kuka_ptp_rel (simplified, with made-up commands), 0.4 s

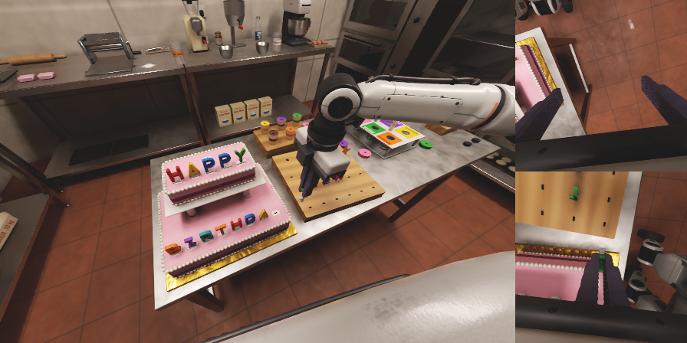R joints 94 55 -92 120 92 -89 -30, 388 -221 156, 0 0 -100, -100 -9 0, 8. L joints 120 73 -94 101 104 -113 30, 392 411 320, 0 1 -100, 0 100 1, 128. Torso joints 381. Base. Head -15 48. Camera 146 -20 548, 65 -17 -74, -26 -97 0

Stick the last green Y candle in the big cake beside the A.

R: PTP_REL {A1 2.11, A2 -13.01, A3 0.89, A4 -1.69, A5 2.86, A6 -0.74, A7 8.65}
R: GRIP(7.2)
L: PTP_REL {A1 0.13, A2 -0.06, A3 0.07, A4 0.03, A5 0.09, A6 -0.15, A7 0.11}
